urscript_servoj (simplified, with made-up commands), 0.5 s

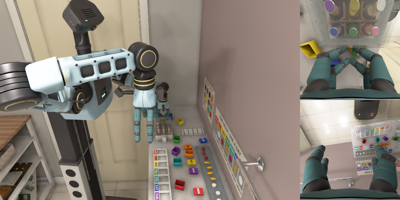R joints -2 122 23 118 -53 91 126, 364 -304 456, 0 0 -100, 0 100 0, 112, tips 19 -66 131, 19 66 131, -19 66 131, -19 -66 131. L joints -15 48 -4 109 45 -85 25, 344 371 51, 0 0 -100, -99 -13 0, 10, tips 18 14 131, 19 -13 130, -19 -6 130, -19 6 130. Torso joints 864. Base. Camera 471 -840 831, -15 87 -46, 99 14 -5
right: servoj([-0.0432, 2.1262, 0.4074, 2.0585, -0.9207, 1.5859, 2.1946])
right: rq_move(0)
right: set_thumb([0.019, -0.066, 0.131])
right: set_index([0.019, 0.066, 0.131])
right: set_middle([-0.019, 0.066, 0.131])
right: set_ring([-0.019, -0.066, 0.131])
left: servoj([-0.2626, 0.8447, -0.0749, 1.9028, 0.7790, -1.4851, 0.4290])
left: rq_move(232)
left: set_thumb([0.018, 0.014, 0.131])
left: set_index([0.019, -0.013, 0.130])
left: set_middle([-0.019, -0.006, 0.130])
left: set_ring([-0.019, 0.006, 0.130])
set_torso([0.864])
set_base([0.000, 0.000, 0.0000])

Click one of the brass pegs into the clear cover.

right: servoj([-0.0403, 2.1244, 0.4064, 2.0605, -0.9212, 1.5869, 2.1956])
left: servoj([-0.2919, 0.8496, -0.0598, 1.9260, 0.7789, -1.4804, 0.4379])
left: rq_move(255)
left: set_thumb([0.018, 0.005, 0.127])
left: set_index([0.019, -0.001, 0.125])
left: set_middle([-0.019, 0.004, 0.124])
left: set_ring([-0.019, -0.005, 0.125])
set_base([0.000, 0.000, -0.0006])
